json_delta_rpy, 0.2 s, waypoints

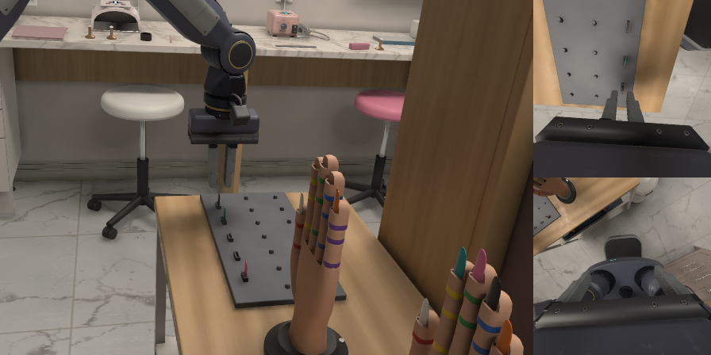R 287 -2 443, 0 0 -100, 0 -100 0, 110. L 347 576 64, 0 0 -100, -91 -41 0, 15. Camera 552 -333 493, -12 90 -41, 98 18 9

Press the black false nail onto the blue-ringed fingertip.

{"right": {"position": {"x": 0.2, "y": -0.6, "z": -0.1}}, "left": {"position": {"x": 0.1, "y": -0.6, "z": -7.6}, "rotation": {"roll": -0.2, "pitch": -0.1, "yaw": 0.0}}}
